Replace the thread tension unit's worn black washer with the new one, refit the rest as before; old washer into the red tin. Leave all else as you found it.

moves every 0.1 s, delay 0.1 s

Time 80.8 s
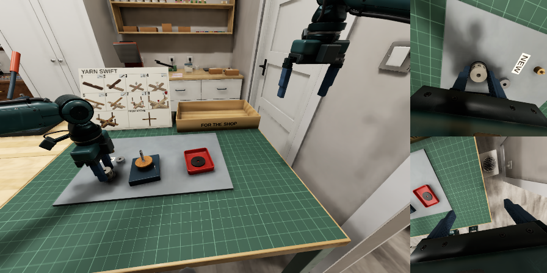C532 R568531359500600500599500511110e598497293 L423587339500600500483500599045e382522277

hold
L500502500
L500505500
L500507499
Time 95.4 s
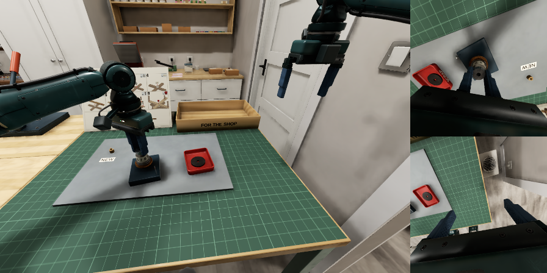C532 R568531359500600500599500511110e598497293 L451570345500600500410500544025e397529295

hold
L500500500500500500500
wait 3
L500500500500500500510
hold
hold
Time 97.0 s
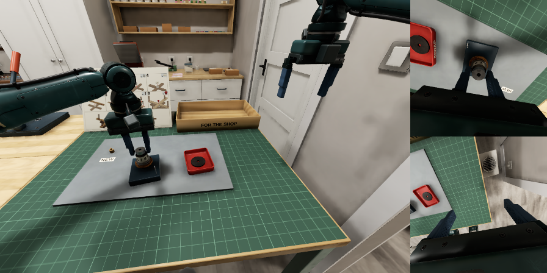C532 R568531359500600500599500511110e598497293 L451570345500600501407500463035e397528294

L500500500499445500500
L500499501500445500500e501493499
L500500500500445500500
L500500500500446500500
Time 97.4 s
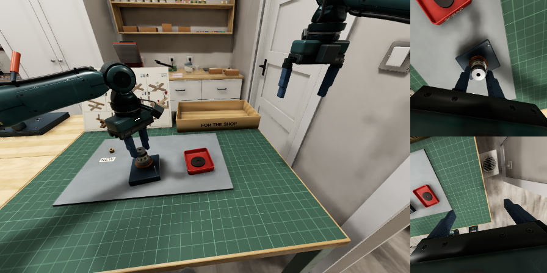C532 R568531359500600500599500511110e598497293 L451570345500600500455500410035e397526294

L500500500500445500500
L500500500500445500500e500493498
L500500500500445500500
L500499500500446500500
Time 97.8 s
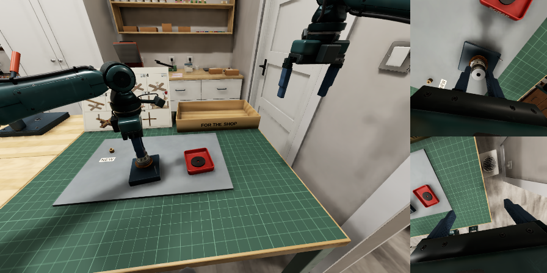C532 R568531359500600500599500511110e598497293 L451570345500600500547500412035e397524293

L500499500500445500500e501494499
L500500500500445500500
L500500500500444500500
L500500500500445499500e501493498
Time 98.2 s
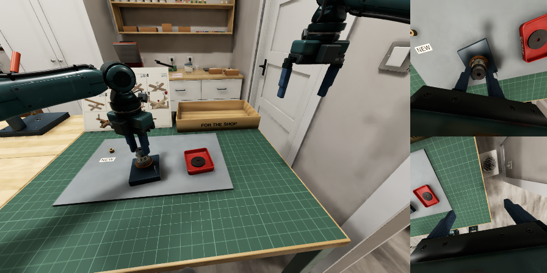C532 R568531359500600500599500511110e598497293 L451570345499600500597501475035e398521293

L500499500500445499500
L500499500500445500500
L500500500499446500500e502493499
L500500500500445500500
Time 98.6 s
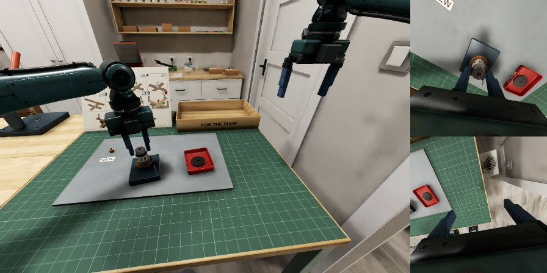C532 R568531359500600500599500511110e598496293 L451570345500600500583500555035e398519292

L500499500500445500500
L500500500500445499500e502492498
L500500501500445500500
L500499500500454500500
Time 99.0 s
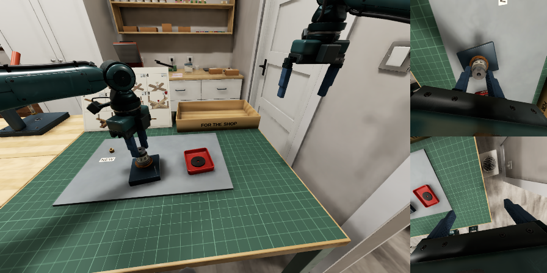C532 R568531359500600500599500511110e598497293 L451570345500600500514500599035e399515291

L500500500500475500500
L500500500500493500500
hold
L500500500500500500485
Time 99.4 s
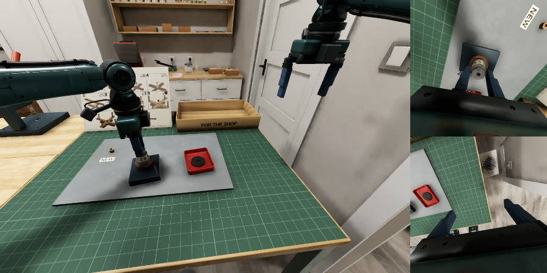C532 R568531359500600500599500511110e598496293 L451570345500600500472500596035e399514291

hold
L500500500
hold
L500500500500509500500
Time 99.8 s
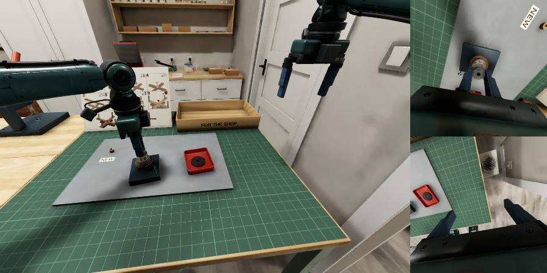C532 R568531359500600500599500511110e598497293 L451570345500600500472500596026e399514291

L500500500500531500494e499503501
L500500500500548500500
L500500500500554500500
L500500500500555500500e498506501
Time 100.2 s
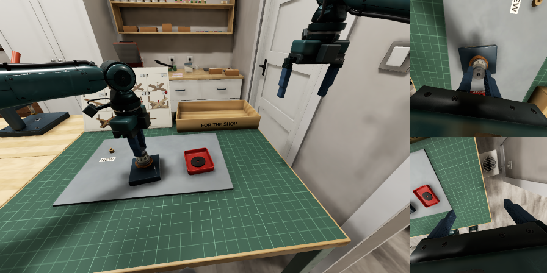C532 R568531359500600500599500511110e598497293 L451570345500600500502500600025e399516291

L500500500500555500500
L500500500500554500500
L500500500500555500500e498505500
L500500500501555500500
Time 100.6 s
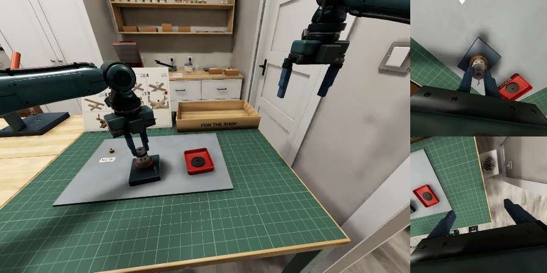C532 R568531359500600500599500511110e598497293 L451570345500600500576500565025e398519292

L500501500500555500500
L500501500500555500500e499505501
L500501500500556500500
L500501500500555500500
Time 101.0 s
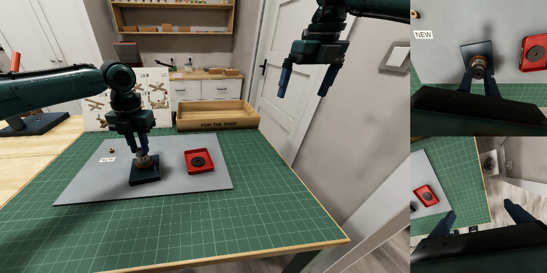C532 R568531359500600500599500511110e598497293 L451570345500600500597500477025e398521293

L500501500500554500500e499506501
L500501500500554500500
L500501500500555500500e499504500
L500501500500555500500
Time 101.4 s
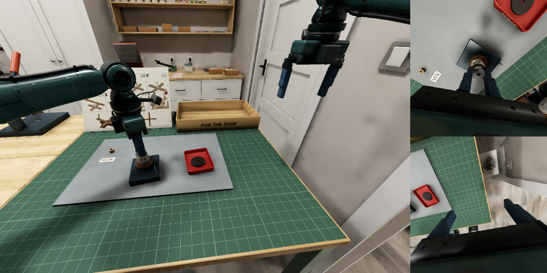C532 R568531359500600500599500511110e598497293 L451570345500600500548500412025e397524294

L500501500500555500500
L500501500500555500500e499503500
L500501500500555500500
L500501500500555500500
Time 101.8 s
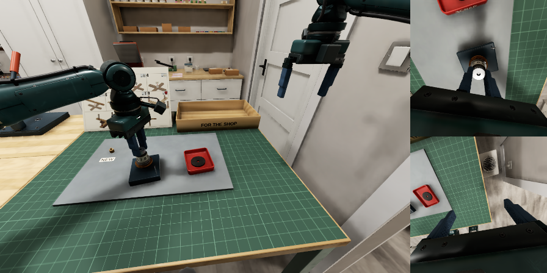C532 R568531359500600500599500511110e598497293 L451570345500600500468500405025e397526294

L500501500500555500500
L500501500500555500500e499503500
L500501500500555499500
L500501500500555499500
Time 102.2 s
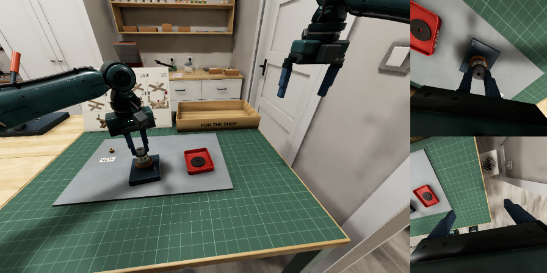C532 R568531359500600500599500511110e598497293 L451570345500600500408500461025e397528294

L500501500500555500500e500502500
L500501500500546500500
L500501500500524500500
L500501500500507500500
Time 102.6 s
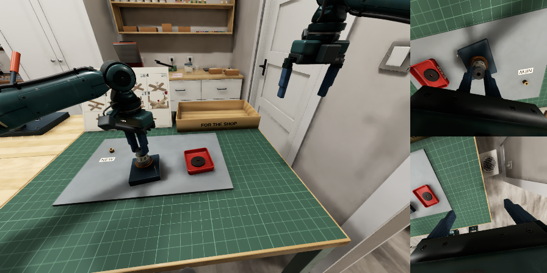C532 R568531359500600500599500511110e598497293 L451570345500600500405500532025e397529295

hold
hold
L500501500500499500510
hold
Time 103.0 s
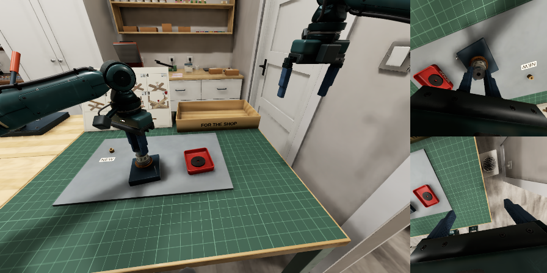C532 R568531359500600500599500511110e598497293 L451570345500600500410500544025e397529295

hold
hold
L500500500500491500500
L500500500500470500500
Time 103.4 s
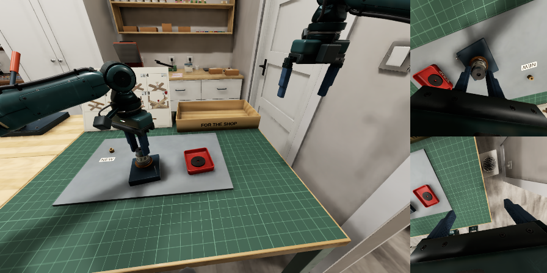C532 R568531359500600500599500511110e598496293 L451570345500600500410500543035e397529295

L500500500500453500500e499495498
L500500500500446500500
L500499500500446500500
L500500500500445500500
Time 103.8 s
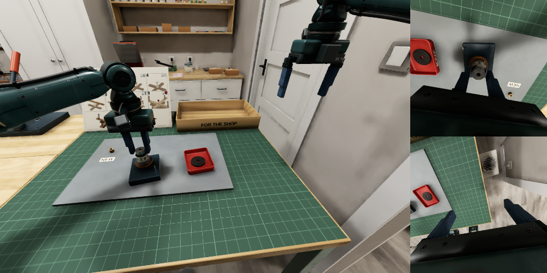C532 R568531359500600500599500511110e598496293 L451570345500600500401500483035e397528294

L500500500500445500500e499495498
L500500500500445500500
L500499500500445500500
L500500500500446500500e500495499
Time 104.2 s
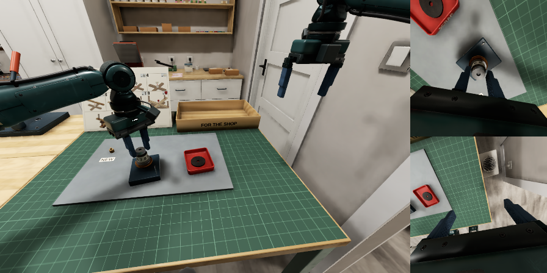C532 R568531359500600500599500511110e598496293 L451570345500600500447500415035e397526294

L500500500500446500500
L500500500499445500500e501494499
L500500500499444500500
L500500500500445500500
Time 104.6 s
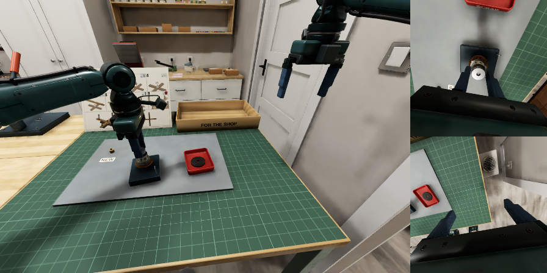C532 R568531359500600500599500511110e598497293 L451570345500600500526500404035e397524294

L500500500500446500500e500494498
L500500500500445500500
L500499500500445500500
L500500500500446500500e500494498
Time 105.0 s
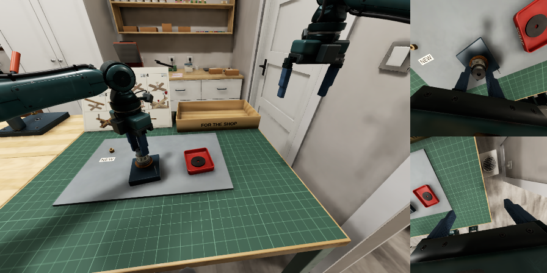C532 R568531359500600500599500511110e598497293 L451570345500600500590500456035e398522293

L500500500500446500500
L500500500500445500500
L500500500500445500500e501493498
L500500500500445499500
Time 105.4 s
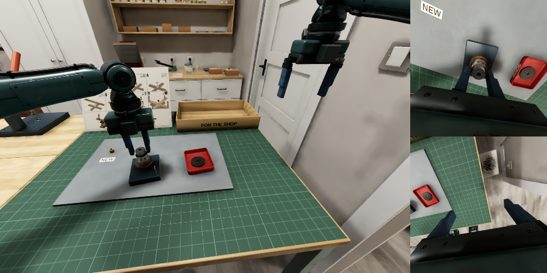C532 R568531359500600500599500511110e598497293 L451570345500600500593500536035e398520293

L501499500500445499500
L500500500500445500500e502492498
L500500500500444500500
L500500500500445500500
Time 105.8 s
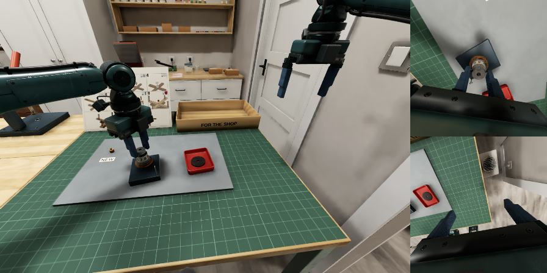C532 R568531359500600500599500511110e598497293 L451570345500600500535500594035e398517292

L500500500500454500500e502493499
L500500500500476500500
L500500500500493500500
hold
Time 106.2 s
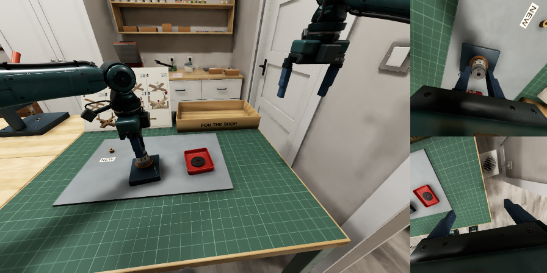C532 R567531359500600500599500511110e598497293 L451570345500600500474500597035e399514291

L500500500500501500485
hold
hold
hold
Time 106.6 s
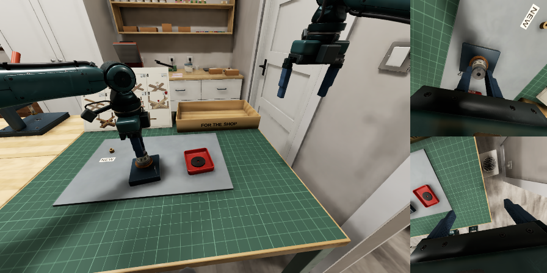C532 R568531359500600500599500511110e598497293 L451570345500600500472499596026e399514291

hold
L500500500500500500494
L500500500500508500500
L500500500500530500500
L500500500500548500500e499505501
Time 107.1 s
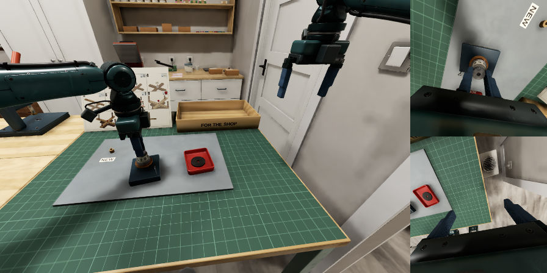C532 R568531359500600500599500511110e598497293 L451570345500600500477500597025e399515291

L500500500500553500500
L500500500500554500500
L500500500500555500500
L500500500500555500500e498506501
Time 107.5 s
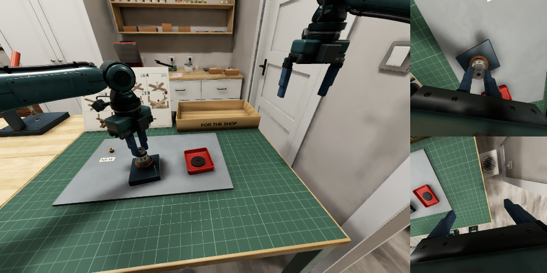C532 R568531359500600500599500511110e598496293 L451570345500600500551500586025e398518292

L500500500500555500500
L500500500500555500500e499504501
L500500500500555500500
L500500500501555500500
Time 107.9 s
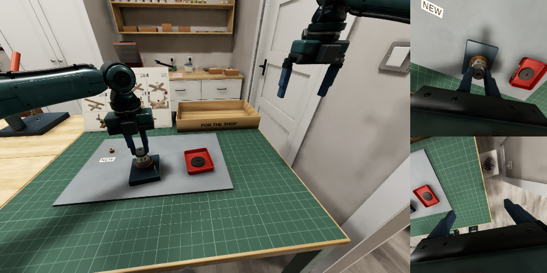C532 R568531359500600500599500511110e598497293 L451570345500600500598500519025e398520293

L500500500501555500500e499506501
L500500500500555500500
L500500500500555500500e500503501
L500501500500554500500
